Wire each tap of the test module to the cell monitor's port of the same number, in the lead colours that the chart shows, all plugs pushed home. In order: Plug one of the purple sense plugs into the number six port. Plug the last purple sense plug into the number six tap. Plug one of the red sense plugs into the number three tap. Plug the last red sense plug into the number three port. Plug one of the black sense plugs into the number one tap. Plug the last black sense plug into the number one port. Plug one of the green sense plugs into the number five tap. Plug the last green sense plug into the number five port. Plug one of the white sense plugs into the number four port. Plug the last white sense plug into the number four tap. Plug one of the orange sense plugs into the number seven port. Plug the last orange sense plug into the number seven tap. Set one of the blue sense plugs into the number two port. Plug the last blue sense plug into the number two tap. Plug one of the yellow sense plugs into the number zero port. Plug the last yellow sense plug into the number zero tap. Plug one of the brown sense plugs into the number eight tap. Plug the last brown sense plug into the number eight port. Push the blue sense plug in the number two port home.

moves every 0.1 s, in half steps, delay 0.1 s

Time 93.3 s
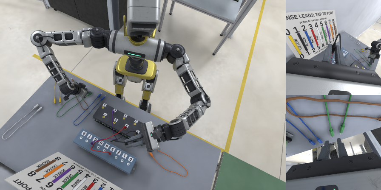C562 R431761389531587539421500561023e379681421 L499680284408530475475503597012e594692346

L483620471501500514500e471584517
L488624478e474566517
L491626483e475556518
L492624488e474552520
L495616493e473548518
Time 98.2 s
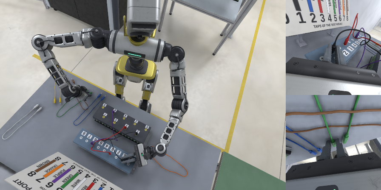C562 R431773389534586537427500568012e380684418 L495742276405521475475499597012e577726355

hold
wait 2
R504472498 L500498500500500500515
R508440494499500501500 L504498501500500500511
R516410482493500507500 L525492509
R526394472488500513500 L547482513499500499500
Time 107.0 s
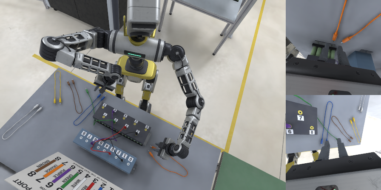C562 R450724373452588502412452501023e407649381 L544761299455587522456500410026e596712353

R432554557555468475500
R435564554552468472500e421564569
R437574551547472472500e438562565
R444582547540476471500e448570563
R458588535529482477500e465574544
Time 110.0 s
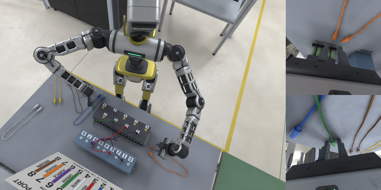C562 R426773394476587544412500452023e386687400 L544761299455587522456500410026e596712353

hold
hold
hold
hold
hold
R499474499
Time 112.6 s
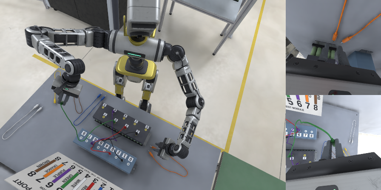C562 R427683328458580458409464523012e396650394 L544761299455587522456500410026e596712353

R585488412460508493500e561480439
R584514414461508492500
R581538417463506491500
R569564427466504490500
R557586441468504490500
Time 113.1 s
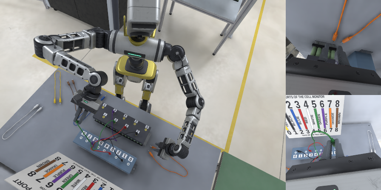C562 R450684305459563434410483540012e412651376 L544761299455587522456500410026e596712353

R540604456471502490500
R528616469474500493500
R520622478481500494500e520564469
R518622484490500496500
R514616488
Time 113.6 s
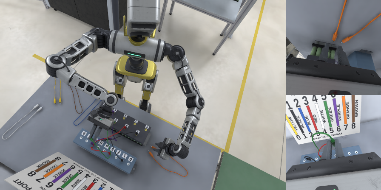C562 R460714294461550422410499544012e419668366 L544761299455587522456500410026e596712353

R507606493
R503580497
R500554500e511528494
R500528503e506512497
R501510501e500504500
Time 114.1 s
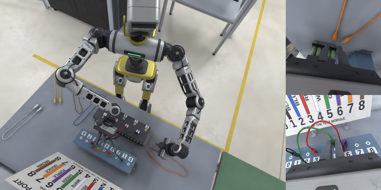C562 R461736293461549422410500544012e423679363 L544761299455587522456500410026e596712353

hold
hold
R497502500
R497506500
R499510501
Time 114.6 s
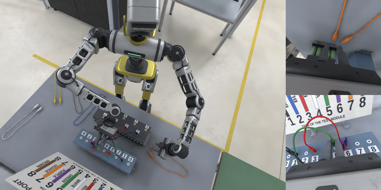C562 R461738293462549422410500544012e423680363 L544761299455587522456500410026e596712353

R500510500
R500510500
R500512500
hold
hold
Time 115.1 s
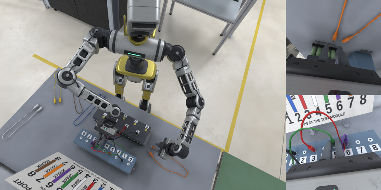C562 R461740293462549422410500544012e424681363 L544761299455587522456500410026e596712353

hold
R500514500
R500520500
R500520500
R500522500501500499500
R499524499
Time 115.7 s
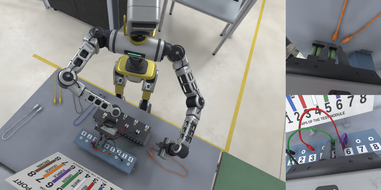C562 R462742293461548421410500544012e424683363 L544761299455587522456500410026e596712353

hold
hold
R500508500
R500500500
R500498500
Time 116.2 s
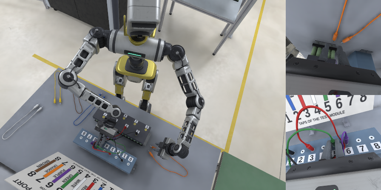C562 R461742293461548421410500544012e424683363 L544762299455587522456500410026e596712353

hold
hold
hold
R500498500500500500515
R500496503500500500511
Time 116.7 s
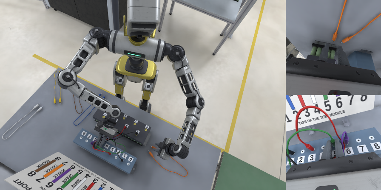C562 R461742293462549422410500544012e424683363 L544761299455587522456500410026e596712353

R509484519
R517466537e500476497
R522440547e497460500 Le501500501
R519422547e493456505
R501426541503500497500e477458514
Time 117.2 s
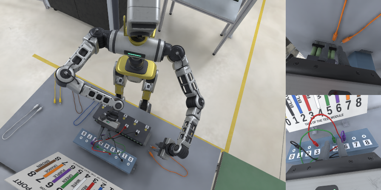C562 R466729303462549422410500544023e422675364 L544761299455587522456500410026e596712353

R475444534507500495500e459464525
R438470536512502492500e431474543
R411494541519502488500e406484566
R397512545526502483500e397492584
R393522546529502480500e404500597
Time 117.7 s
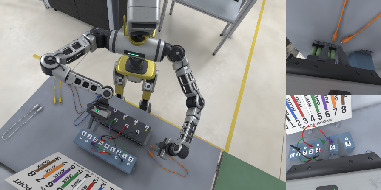C562 R451722313466561429411502545023e408669374 L544761299455587522456500410026e596712353

R396528546530502479500e415506603
R396530546533504479503e429512603
R396530546536504478500e447514595
R397530545537504477500e460514586
R397528545538504475500e472514572
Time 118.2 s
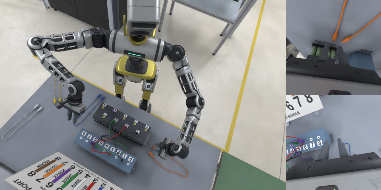C562 R422730326480586453413506549026e386671401 L544761299455587522456500410026e596712353

R398528548540504477500e483508555
R398528548539504478500
R398526548537506480500
R398526548537504480500
R398526548536504481500
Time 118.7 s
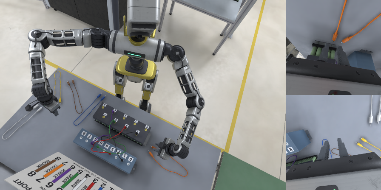C562 R390738340501600491417506556026e380675416 L544761299455587522456500410026e596712353

R398526548533504484500
R399530546532504486500
R402536543529502489500
R406544539524502492500
R422556529515502495500
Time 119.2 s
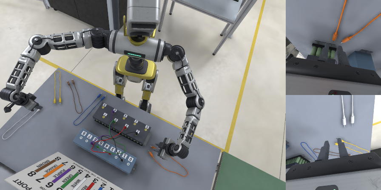C562 R363748353516597519420502560026e383679407 L544761299455587522456500410026e596712353

R443568521507500498500
R468564512
R487550505
R497528500
hold
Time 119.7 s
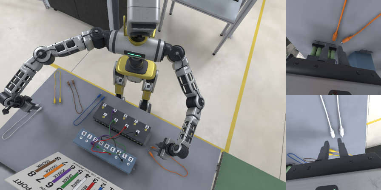C562 R355762356517596522420501560026e387687399 L544761299455587522456500410026e596712353

hold
hold
R499522499
R501546499
R501550499500498500500
R501540499500498500500
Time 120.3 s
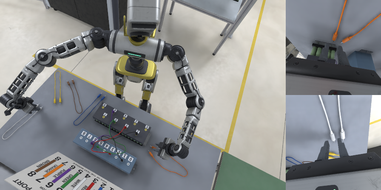C562 R355768356517596522420500560026e389692396 L544761299455587522456500410026e596712353

R500526500
R499512501
R500504500
hold
R500502500500500500474
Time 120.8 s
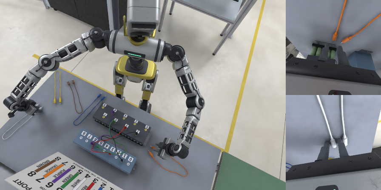C562 R355773356516596522419500559026e390695394 L544761299455587522456500410026e596712353

hold
hold
hold
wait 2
R506474497
R511446494
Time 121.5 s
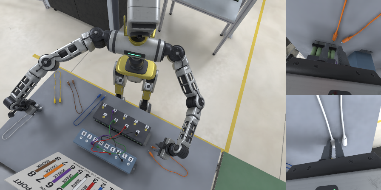C562 R355771355516596522419500559011e389693395 L544762299455587522456500410026e596712353

R524424489497500503500e471436541
R536416481495500506500
R548414474488502511500
R558416466482502514500
R567420458478500518500
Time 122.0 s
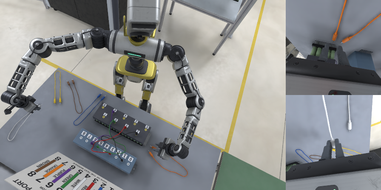C562 R366749349508599512420499560011e382677409 L544761299455587522456500410026e596712353

R576424452476500521500
R581430449473502521500
R584438449471502523500
R588444447471502523500
R591448445469500523500
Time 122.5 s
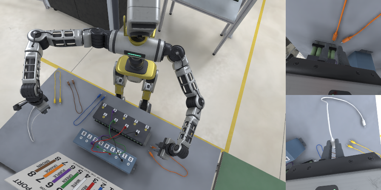C562 R386731337488599489421497561011e381673414 L544761299455587522456500410026e596712353

R592454443467500524500e515472462
R595460443469502526500
R596464441469502526500
R596470441467502524500
R598478443467502524500
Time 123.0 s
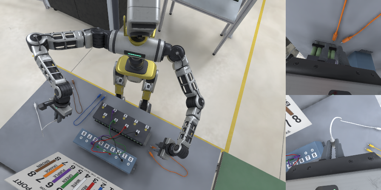C562 R415719319462583458422497563011e389665397 L544761299455587522456500410026e596712353

R601484443466500526500e568482407
R601490443466500526500e583486405
R601496443467500524500
R601506443467500524500
R599514444464500524500
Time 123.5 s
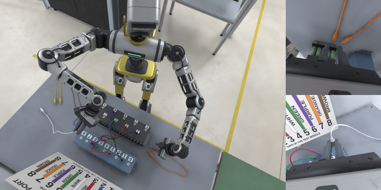C562 R443717303445554437424498564011e413664371 L544761299455587522456500410026e596712353

R596526447467500524500
R594540450470500521500e629548444
R581554458477500517500e627540461
R566566466485498511500e604548478
R544566478
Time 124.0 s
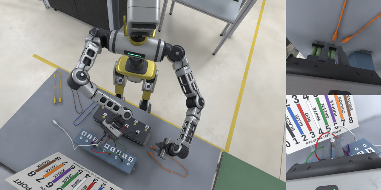C562 R467729290438526426424501565011e446677357 L544762299455587522456500410026e596712353

R521556489
R504536496501500501500
hold
R500504500
hold
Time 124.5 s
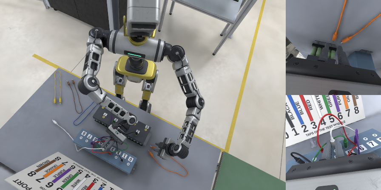C562 R469737288437526426424500565011e451683357 L544761299455587522456500410026e596712353

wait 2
R500504500
R500506500499500501500
R500508500
R500510500
R500512500
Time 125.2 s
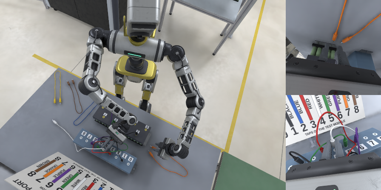C562 R469739288437525426424500565011e451684357 L544761299455587522456500410026e596712353

R500512500
R500510500
hold
R500506500
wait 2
R500512500
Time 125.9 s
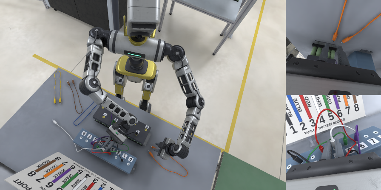C562 R469740289437525426424500565011e452685357 L544761299455587522456500410026e596712353

R500520500500500503500
R500522500
R500522500
R500522500
R500522500
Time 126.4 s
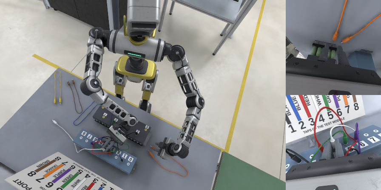C562 R470742289436525427425499566011e453687357 L544761299455587522456500410026e596712353

hold
hold
R500506500
R500498500
R500496500
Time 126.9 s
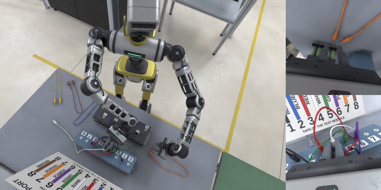C562 R469742288436525427425499566011e453687357 L544762299455587522456500410026e596712353

hold
hold
hold
R500498500499500501514
R503496503500500500511
R518488522
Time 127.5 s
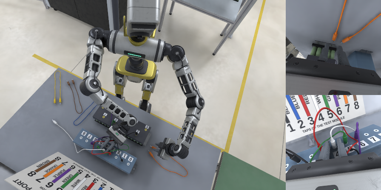C562 R470742289437527427425499566022e452686357 L544761299455587522456500410026e596712353

R533474538
R540440545
R533414544503500503500e508428500 Le500498500
R503412538516502506500e493408505
R469426534532502513500e467416510
